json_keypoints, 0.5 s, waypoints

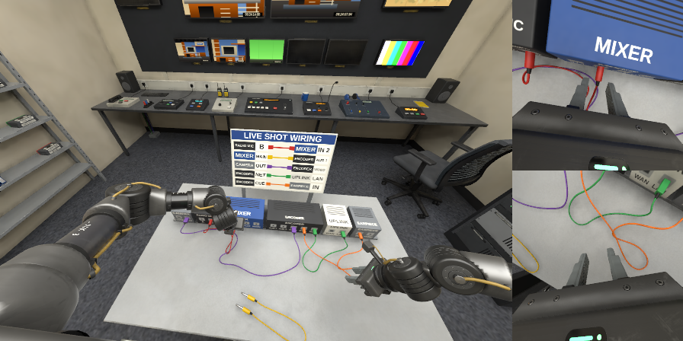R 361 -313 128, 28 26 -92, 67 -74 0, 35. L 532 143 82, 37 -2 -93, -3 -100 1, 32. Base. Camera 133 6 800, 74 7 -67, 9 -100 0
{"right": {"points": [327.2, -344.2, 238.8, 342.7, -292.9, 128.0, 379.2, -333.7, 127.8]}, "left": {"points": [488.1, 145.1, 193.9, 531.5, 117.0, 82.5, 533.0, 169.3, 82.1]}, "base": [0.0, 0.0, 0.000]}

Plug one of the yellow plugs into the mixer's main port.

{"right": {"points": [304.1, -216.3, 227.5, 310.0, -163.7, 116.3, 353.4, -197.1, 116.3]}, "left": {"points": [402.7, 243.8, 238.2, 435.5, 203.9, 126.7, 452.3, 253.5, 126.2]}}
